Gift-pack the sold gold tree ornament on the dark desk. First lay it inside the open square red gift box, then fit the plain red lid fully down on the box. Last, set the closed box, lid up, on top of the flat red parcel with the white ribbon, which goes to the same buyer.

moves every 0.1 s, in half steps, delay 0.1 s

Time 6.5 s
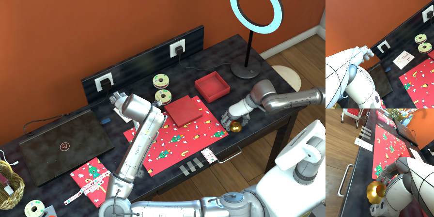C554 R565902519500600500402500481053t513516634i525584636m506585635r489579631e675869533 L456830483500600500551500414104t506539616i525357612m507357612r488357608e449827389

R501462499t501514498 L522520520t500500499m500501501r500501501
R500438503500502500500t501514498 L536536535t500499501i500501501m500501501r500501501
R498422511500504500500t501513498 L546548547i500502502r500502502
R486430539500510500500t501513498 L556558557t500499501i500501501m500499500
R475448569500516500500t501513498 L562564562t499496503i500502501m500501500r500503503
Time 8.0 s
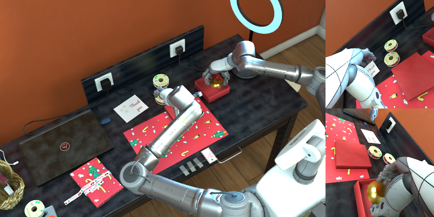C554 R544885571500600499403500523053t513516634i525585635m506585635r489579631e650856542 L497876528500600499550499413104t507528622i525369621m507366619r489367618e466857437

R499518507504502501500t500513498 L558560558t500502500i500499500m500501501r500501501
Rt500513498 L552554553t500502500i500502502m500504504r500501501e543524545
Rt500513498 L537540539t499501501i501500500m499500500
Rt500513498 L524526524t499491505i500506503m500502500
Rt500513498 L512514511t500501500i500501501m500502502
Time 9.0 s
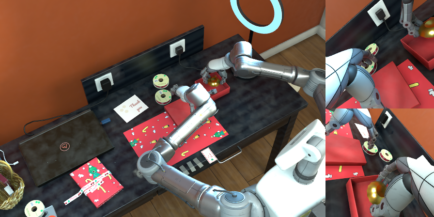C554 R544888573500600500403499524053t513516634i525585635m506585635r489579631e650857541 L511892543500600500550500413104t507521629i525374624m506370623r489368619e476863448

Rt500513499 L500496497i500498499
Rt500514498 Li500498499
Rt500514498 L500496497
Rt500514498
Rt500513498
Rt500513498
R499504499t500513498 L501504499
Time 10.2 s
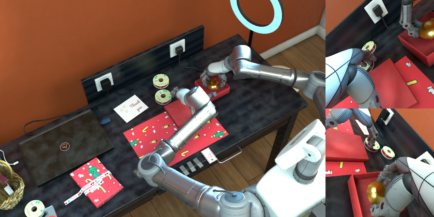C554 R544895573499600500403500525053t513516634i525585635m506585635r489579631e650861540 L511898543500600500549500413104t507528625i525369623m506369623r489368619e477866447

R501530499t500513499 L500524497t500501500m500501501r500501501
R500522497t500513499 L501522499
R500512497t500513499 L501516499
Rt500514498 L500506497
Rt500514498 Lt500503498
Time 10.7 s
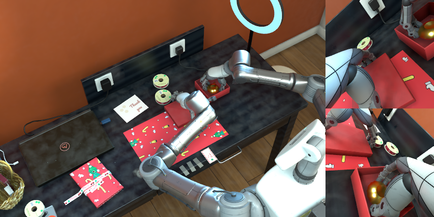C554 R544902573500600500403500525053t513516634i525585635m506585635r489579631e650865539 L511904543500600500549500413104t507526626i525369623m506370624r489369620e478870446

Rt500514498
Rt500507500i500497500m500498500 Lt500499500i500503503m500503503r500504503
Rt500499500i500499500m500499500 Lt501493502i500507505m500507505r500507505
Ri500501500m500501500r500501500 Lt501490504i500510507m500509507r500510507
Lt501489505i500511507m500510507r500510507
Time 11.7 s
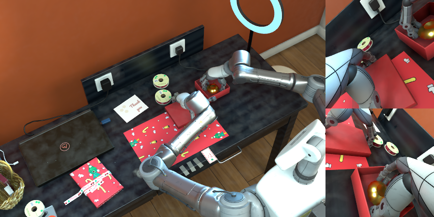C554 R544902573500600500403500525061t512512634i525589636m507589635r489584631e650865539 L511904543500600500549500413104t508521628i525377628m506377629r489378627e478870445

Lt499490503i500506502m500504501
Rt500501500 Lt499490503
Rt500501500 Lt499490503r500503501
Lt499490503
Lt499490503
Lt499490503
R501490499 L501494499t499490503r500502500
R501474499 L501484499t499490503
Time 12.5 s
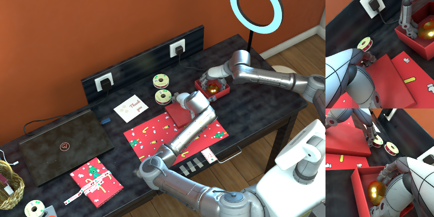C554 R544902573500600500403500525063t512511634i525591636m507591635r489591631e650865539 L511904543500600500549500413104t508520628i525378629m506378629r489379627e478870445

R500450497 L500470497t498490503
R500426497 L500458497t498490503r500501500e495472512
R507408498 L504446501t498490503
R520402496499502499500 L509436508t498490503
R543412491499508499500 L522436517t498490503r500501500
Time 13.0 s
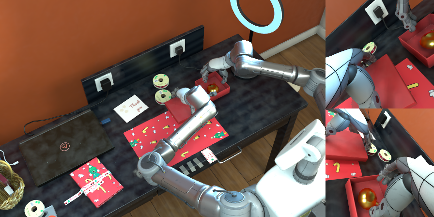C554 R546882573500600500403500526063t512511634i525591636m507591635r489591631e651854542 L512892544500600500549500413104t508520628i525378629m506378629r489378626e477863449

R573436488500514500500 L537444531503500500500t498490503
R597462488500516500500 L549462542504498501500t498490503
R607478487499516499500 L556482548504498501500t498490503r501500500
R608488485499518499500 L558494550506500500500t498490503
R608490485499518499500e601480470 L558496550506500500500t498490503e552488544
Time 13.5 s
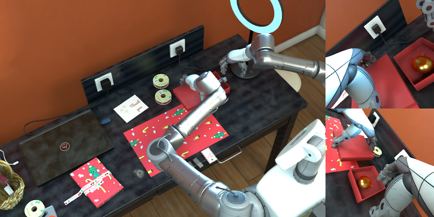C554 R567872571500600501407499538063t512511634i525591636m507591635r489591631e669850540 L523884555500600502550502413104t508520628i525378629m506378629r489378626e485859459

R610488484499518499500 L556498548506498500500t498490503r499501500
R608488482499518499500 L558498550506498500500t498490503
R607488484497518497500 L558500550506500500500t498490503
R608488485497518497500 L555500547507500498500t498490503r500499500
R605488485499518499500 L547506543t497490503
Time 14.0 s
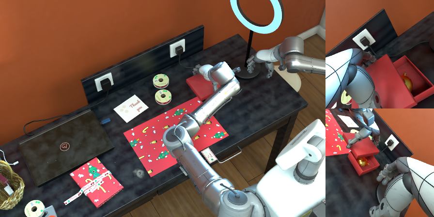C554 R596869568500600500415500553063t512511634i525591636m507591635r489591631e697843530 L538884569500600506551505414104t508520628i525378629m506378629r489378626e500856470

R596490484499516499500 L540512534506500500500t497490503r500501500
R579492488499514499500 L526516521t497490503r500502501
R556492492499510499500 L512520511t497490503e517504505
R532494494499506499500 L501518501503500500500t497490503
R513498495 Lt497490503
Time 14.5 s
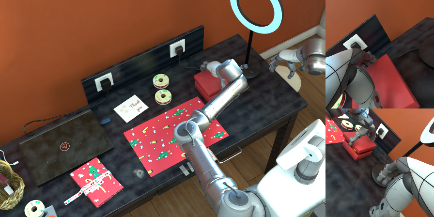C554 R618866565500600500423500563063t512511634i525591636m507591635r489591631e718828514 L546889577500600508551507414104t508520628i525378629m506378629r489378626e511856475

Lt497490503r500502501
Lt497490503
Lt497489503
L500498497t497489503i500504502
R500496497 L499502499501498499500t497489503
L499506499500498497500t497490503i500505502r500502501
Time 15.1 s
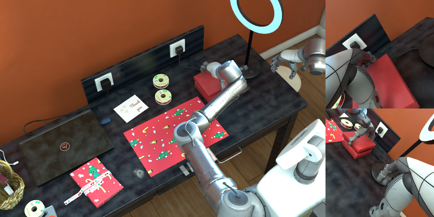C554 R618867565500600499423501564063t512511634i525591636m507591635r489591631e718827513 L546889577500600509551507414104t508519628i525377629m506378629r489378626e511857475

L497508497499498499500t496490503
L497508497t496490503
L499508499t496490503r500503501
L499508499t496489503
L500504500t496489503
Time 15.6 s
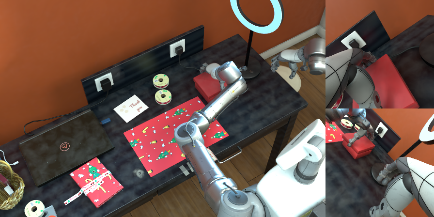C554 R618867565500600499423501564063t512511634i525591636m507591635r489591631e718827513 L545892577501600508552506415104t508520628i525378629m506378629r489378627e511857475

L503500503t496489503r500502501
L503498506t496489503
L502498504t496489503
L501500501t496490503r500503501
L500502500497500500500t496490503
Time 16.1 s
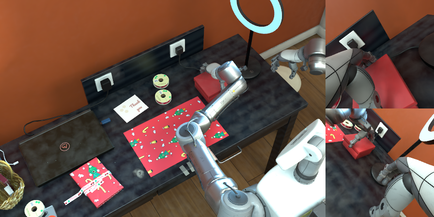C554 R618867565500600499423501564063t512511634i525591636m507591635r489591631e718827513 L546893578501600508552506415104t508520628i525378629m506378629r489378627e513857476

L499504499t496489503
L500504497496500502500t496489503i500504502
L500506497496500502500t496489503r500502501
L500504497496500502500t496489503
L499504499494500500500t496490502
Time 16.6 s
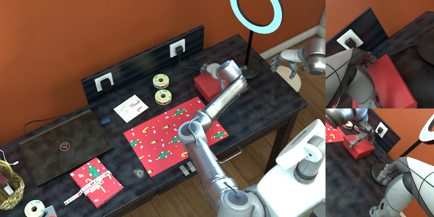C554 R618867565500600499423501564063t512511634i525591636m507591635r489591631e718827513 L546895579500600505552504415104t508520628i525377629m506378629r489378627e515857476

L499506499494500500500t496490502r500503501
L500508497t496490502m500504501
L500508494499500501500t496490503
L498508496t495491503
L500508497499500501500t495490503
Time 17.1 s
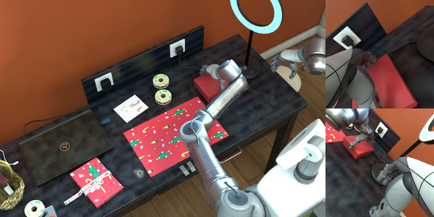C554 R618867565500600499423501564063t512511634i525591636m507591635r489591631e718827513 L546897578500600501552501415104t508519628i525377629m506378630r489378627e517857477

L500508497t495489503
Lt496489503i500504501
Lt495489503
Lt495489503
Lt495489503
Lt495480504i500509503m500506501r501504501
L498504496t496466506i499516505m500510502r501506502
Lt496460505i499520505m500513502
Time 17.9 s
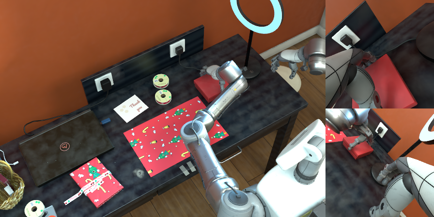C554 R618867565500600499423501564063t512511634i525591636m507591635r489591631e718827513 L546898578499600500552501415104t508518628i525378629m506379630r489378627e517858477

Lt496459504i499522506m500515503r500507502
L499504499t496460504
Lt496460504
Lt496460504
Lt496460504
L497502497t496460504
L497496497t496460504
L499492499t496460504
L500488497t496460504m500517503
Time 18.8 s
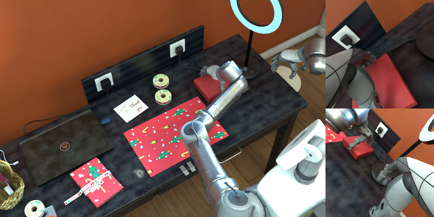C554 R618867565500600499423501564063t512511634i525591636m507591635r489591631e718828513 L546898578499600500552501415104t508518628i526377628m507377630r489377626e517858477

L500484497t496460504
L498484496t496461504
L498488496t496461504
Lt496460504
Lt496460504
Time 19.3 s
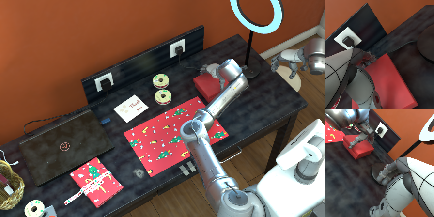C554 R618866565500600499423501564063t512511634i525591636m507591635r489591631e718827513 L546896578499600500552501415104t508517629i526377628m507377630r489377626e517856477

Lt496461504
Lt496461504r500509503
L500500497t496456503i499527507m500519503r500510503
L500504497t496455503
L500508497t496455503
L500508497t496455503m499519503
L500508497t496455503i498528507
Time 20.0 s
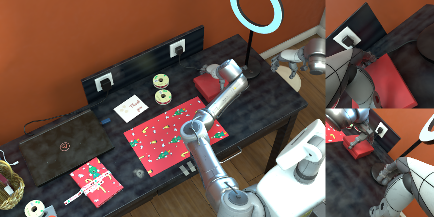C554 R618867565500600499423501564063t512511634i525591636m507591635r489591631e718827513 L546897578499600500552501415104t508517629i526377628m507377630r490377626e517857477

L500506497t496456503r500511503
L500504497t497476504i499515505m500511502r500506502
Lt500498501i500501501m500501501r500501500
Lt500500499i501500500m500499500r500499500
L497500497t500501499i500501500m500500499r500499500
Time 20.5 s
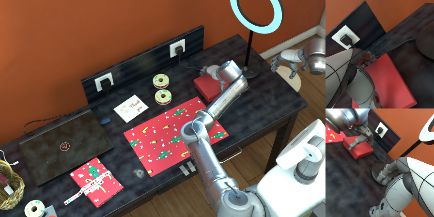C554 R618866565500600499423501564063t512511634i525591636m507591635r489591631e718827513 L546898578499600500552500415104t508519628i526374627m507375630r490375625e517858477

Li500501500m500500499r500500499
Lt500500499i500500499m500499499r500499499
Lt500503499i500496497m500496497r500496497
Lt499507498i499495495m500496496r500496496
Lm500498497r499498497
Lt500503499i499499499m499500499
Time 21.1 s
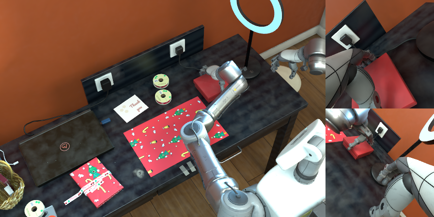C554 R618866565500600499423501564063t512511634i525591636m507591635r489591631e718827513 L546899578499600500552501415104t507525626i526370623m507371625r489371622e517858477

L498498496i499502502
L494500495500502497500i500503503e494496500
L493500493t500497501i500501501m500503502r500502502
Lt501493502i500503503m500506505r500506505
Lt501490504i500506505m500509507r500509506
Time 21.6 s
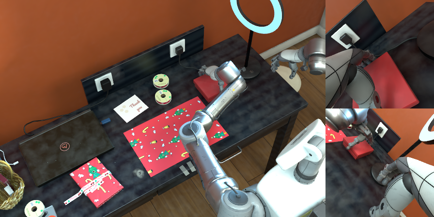C554 R618866565500600499423501564063t512511634i525591636m507591635r489591631e718827513 L545899578500600500551500414104t507525626i525372625m506372625r489371621e515858477

Lt501489506i500510507m500510507r500510507
Lt500501500i500505503m500501500r500501500
Lt500484504i499508502m500504499r500503501
Lt500464506i499516504m500508499r500506502
Lt501450505i499524505m500513501r500506502
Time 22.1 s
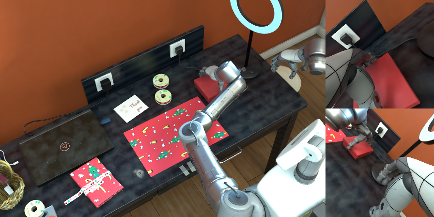C554 R618867565500600499423501564063t512511634i525591636m507591635r489591631e718827513 L545899578500600500551500414104t508520628i525377629m506378630r489378626e515858476

Lt500454505m500514502r500508502
Lt500454504i499524506m500516503r500509502
Lt500454504r500508502
Lt500454504r500507502
Lt500454504
L500500497t500453504
L500502497t500453504
L500500497t500453504
L499496499t500454504
L499490499t500454504
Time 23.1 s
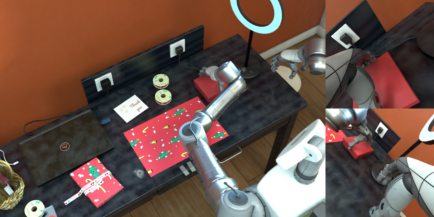C554 R618866565500600499423501564063t512511634i525591636m507591635r489591631e718827513 L545899578500600500551500414104t508517629i525377628m507377630r489377626e515858476

L500486497t500454503m500518503
L500484497t500454503
L500486497t500454503
L500488497t500455503m499519503
Lt499455503
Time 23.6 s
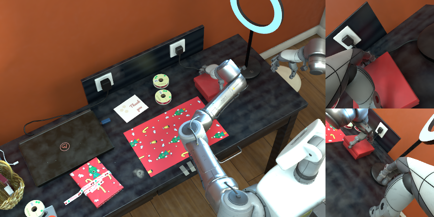C554 R618866565500600499423501564063t512511634i525591636m507591635r489591631e718827513 L545896578500600500551500414104t508516629i525376627m507376630r489376625e515856477

Lt499455503
Lt499455503m500520503
Lt499455503
L498500496t499455503
L498504496t499455503
L498508496t499456503r500510503
L500510497t499456503
L500510497t499456503
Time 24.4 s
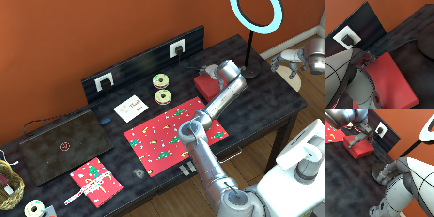C554 R618867565500600499423501564063t512511634i525591636m507591635r489591631e718827513 L545897578500600500551500414104t508516629i525376628m507376630r489376625e515857477

L500508497t499456503
L500506497t499476504i499515505m500511502r500505502
Lt500498501i500501501m500501501r500501500
Lt500501500i500499500m500499500r500499500
Lt500501499m500500499r500500499
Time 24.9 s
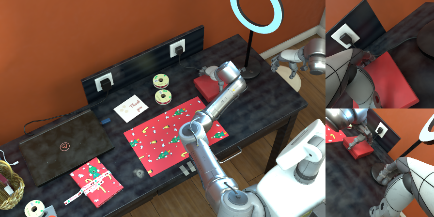C554 R618866565500600499423501564063t512511634i525591636m507591635r489591631e718827513 L545899578500600500551500414104t508518629i525373627m507375629r489375625e516858476

Li500501500m500500499r500499499
L498500496t500499500i500500499m500499499
Lt500502499i500497496m500496496r500496497
Lt499507498i500495495m500496496r500496497
Lt499507498m500498498r500498498
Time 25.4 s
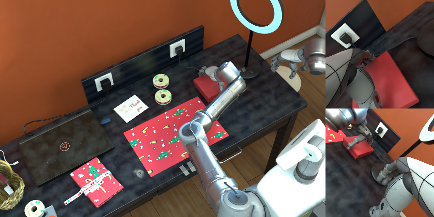C554 R618867565500600499423501564063t512511634i525591636m507591635r489591631e718827513 L545900578500600500551500414104t507523627i525370623m507371625r489371622e515858476

Lt500504499i500499500
Li499502502m500501501r500501500
Lt500499500i499503503
Li500503502
hold
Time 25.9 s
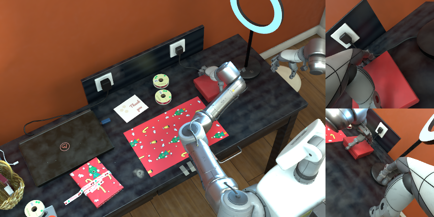C554 R618867565500600499423501564063t512511634i525591636m507591635r489591631e718827513 L545899578500600500551500414104t507526626i525372624m507371626r489371621e515858476

Li500501501
R500494497 L500494497
R500482497e499488501 L500482497e503480503
R500466497e497472503 L500464497e503462503
R498452496e497462503 L500450497e506454503
R498446496e497460503 L500446497e506454503
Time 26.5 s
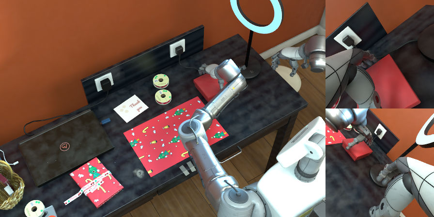C554 R618862565500600499423501564063t512511634i525591636m507591635r489591631e718824513 L545894578500600500551500414104t507526626i525372625m507371626r489371621e515854476

R500452497e497464503 L500454497e506458503
R500460497e497468503 L497460497e504462501
R499472499e499474501 L497472497e506466500
L500486497
hold
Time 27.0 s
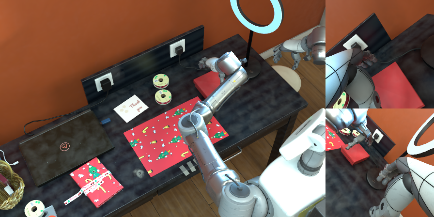C554 R618851565500600499423501564063t512511634i525591636m507591635r489591631e718813513 L545884578500600500551500414104t507526626i525372625m507371626r489371621e515843476

hold
hold
hold
L494498495503502494500
L491500492505502488500t500502499i500499499m500499499r500499499
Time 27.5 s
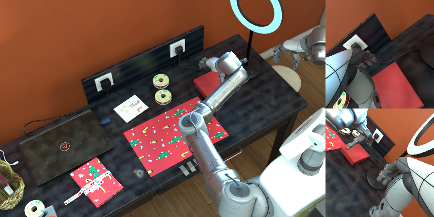C554 R618852565500600499423501564063t512511634i525591636m507591635r489591631e718812513 L545884578502600501551500414104t507526626i525372625m507371626r489371621e514843476

L487502491510500480500
L484504488513500474500
L480504487516502468500t500503499i500499499m500499499r500499500
L480506487517502467500i500499499r500499499
L478506485518502465500t500503499i500499499m500499499r500499499
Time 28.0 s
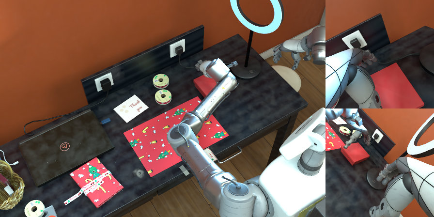C554 R618852565500600499423501564063t512511634i525591636m507591635r489591631e718812513 L542886576523597511550498413104t507527625i525371624m507370624r489370620e505851469

L478508485518502465500t500502499i500498499m500499499r500498499
L477508487517500464500m500499499e467544453
L480508487517500464500t500503498i500498499m500498499r500498499
L480508487517502464500t500502498i500499499m500499499r500499499
L478510485518502465500i500499499m500499499r500499499
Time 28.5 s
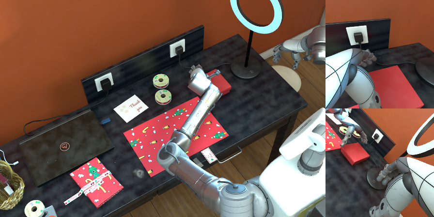C554 R618852565500600499423501564063t512511634i525591636m507591635r489591631e718812513 L538888573552582526548497412104t506531624i525368622m507368623r489367619e495864456

L480510487518502465500t500500498i500499499m500499499r500499499
L480510487517502464500t500500498i500499499m500499499r500499499
L480510487517500464500t500500498i500499499m500499499r500499499
L481510488518500465500t500501498m500499498r500499499
L483510489517502467500i500499499m500499499r500499499
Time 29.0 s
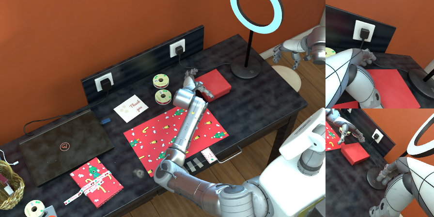C554 R618852565500600499423501564063t512511634i525591636m507591635r489591631e718812513 L533890571575556536546497411104t506532620i525367621m507367621r489366617e492875444

L485510489514502470500
L487506491510500477500m500499500
L491504492506500484500
L496500496505500491500e494494497
hold
